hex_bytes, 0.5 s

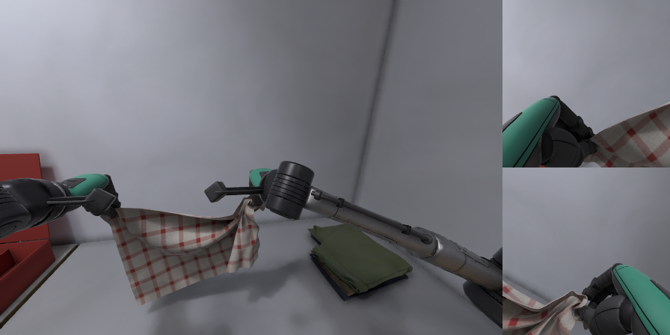R 16 221 421, -7 87 49, -10 -50 86, 0, tips 16 47 121, 20 61 127, 2 57 126, -13 50 122, -27 51 109. L -303 222 371, -6 86 51, 14 51 -85, 0, tips 16 -42 124, 21 -51 126, 4 -44 124, -12 -47 122, -28 -49 109. Base. Head -8 8. Camera 546, 1 30 95, 100 -2 0

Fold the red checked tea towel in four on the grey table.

7F77D78178018077F7FFF8008008008008008008008008008008008008008008007FA7F97D17F57D383BFFF800800800800800800800800800800800800800800800800800800800800
